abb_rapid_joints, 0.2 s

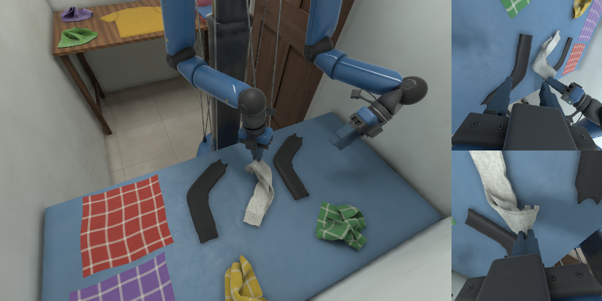R joints -20 -15 114 5 -87 71, 358 -93 836, 15 15 -98, -76 -62 -22, 4. L joints 9 5 98 44 -108 0, 452 128 913, -4 -67 -74, -4 -74 67, 51. Torso joints 739. Base. Camera 718 -380 1444, -55 25 -79, 39 92 2
T_ROB_R: MoveAbsJ [-19.9,-15.4,113.9,5.2,-87.0,70.9], vmax, fine, tool0;
T_ROB_R: g_MoveTo 4.2;
T_ROB_L: MoveAbsJ [9.3,4.9,97.7,43.6,-107.7,-0.5], vmax, fine, tool0;
T_ROB_L: g_MoveTo 51.1;
Set_torso [739.3];
Set_base [0.0,0.0,0.0];

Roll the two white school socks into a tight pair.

T_ROB_R: MoveAbsJ [-22.3,-15.6,114.5,2.3,-89.2,80.1], vmax, fine, tool0;
T_ROB_R: g_MoveTo 2.7;
Set_base [0.0,-0.1,0.0];
